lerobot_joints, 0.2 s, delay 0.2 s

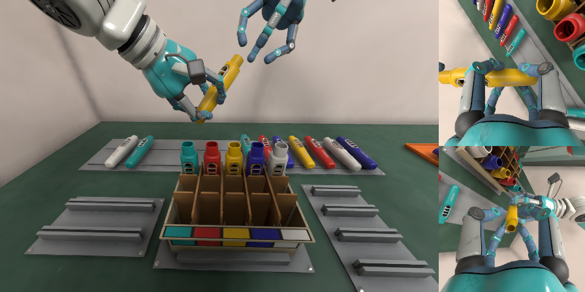R joints 91 34 -78 53 139 -91 -49, 505 -68 293, -45 52 -73, 18 85 49, 40, tips 0 -27 123, 26 0 123, 0 27 123, -27 0 123. L joints 97 46 -102 117 -138 34 -64, 469 24 199, 45 -53 -72, -87 -6 -49, 35, tips 0 23 122, 26 0 122, 0 -26 122, -24 0 122. Torso joints 447. Base. Head 0 34. Camera 166 0 304, 83 0 -56, 0 -100 0
{"right_j1.pos": 91.2, "right_j2.pos": 33.6, "right_j3.pos": -78.3, "right_j4.pos": 53.2, "right_j5.pos": 139.5, "right_j6.pos": -91.4, "right_j7.pos": -49.3, "right_grip.pos": 32, "right_thumb_x.pos": 0.0, "right_thumb_y.pos": -26.7, "right_thumb_z.pos": 122.7, "right_index_x.pos": 26.4, "right_index_y.pos": 0.0, "right_index_z.pos": 123.3, "right_middle_x.pos": 0.0, "right_middle_y.pos": 26.6, "right_middle_z.pos": 122.6, "right_ring_x.pos": -27.2, "right_ring_y.pos": 0.0, "right_ring_z.pos": 123.4, "left_j1.pos": 96.7, "left_j2.pos": 46.5, "left_j3.pos": -102.4, "left_j4.pos": 117.0, "left_j5.pos": -137.5, "left_j6.pos": 34.5, "left_j7.pos": -63.8, "left_grip.pos": 28, "left_thumb_x.pos": 0.0, "left_thumb_y.pos": 22.8, "left_thumb_z.pos": 122.0, "left_index_x.pos": 25.6, "left_index_y.pos": 0.0, "left_index_z.pos": 122.0, "left_middle_x.pos": 0.0, "left_middle_y.pos": -26.0, "left_middle_z.pos": 122.0, "left_ring_x.pos": -23.9, "left_ring_y.pos": 0.0, "left_ring_z.pos": 121.8, "t1.pos": 446.8, "forward.pos": 0.0, "left.pos": 0.0, "turn_left.pos": 0.0, "pan.pos": 0.1, "tilt.pos": 33.8}

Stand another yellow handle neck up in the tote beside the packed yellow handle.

{"right_j1.pos": 91.0, "right_j2.pos": 32.6, "right_j3.pos": -77.4, "right_j4.pos": 50.4, "right_j5.pos": 140.3, "right_j6.pos": -90.1, "right_j7.pos": -46.3, "right_grip.pos": 32, "right_thumb_x.pos": 0.0, "right_thumb_y.pos": -26.7, "right_thumb_z.pos": 122.6, "right_index_x.pos": 26.3, "right_index_y.pos": 0.0, "right_index_z.pos": 123.4, "right_middle_x.pos": 0.0, "right_middle_y.pos": 26.9, "right_middle_z.pos": 122.7, "right_ring_x.pos": -27.1, "right_ring_y.pos": 0.0, "right_ring_z.pos": 123.5, "left_j1.pos": 95.8, "left_j2.pos": 46.6, "left_j3.pos": -100.9, "left_j4.pos": 117.9, "left_j5.pos": -140.9, "left_j6.pos": 33.7, "left_j7.pos": -64.3, "left_grip.pos": 16, "left_thumb_x.pos": 0.0, "left_thumb_y.pos": 7.9, "left_thumb_z.pos": 115.2, "left_index_x.pos": 3.6, "left_index_y.pos": 0.0, "left_index_z.pos": 112.4, "left_middle_x.pos": 0.0, "left_middle_y.pos": -4.0, "left_middle_z.pos": 112.3, "left_ring_x.pos": -2.2, "left_ring_y.pos": 0.0, "left_ring_z.pos": 112.0, "t1.pos": 446.9, "forward.pos": 0.0, "left.pos": 0.0, "turn_left.pos": 0.0, "pan.pos": 0.1, "tilt.pos": 33.8}
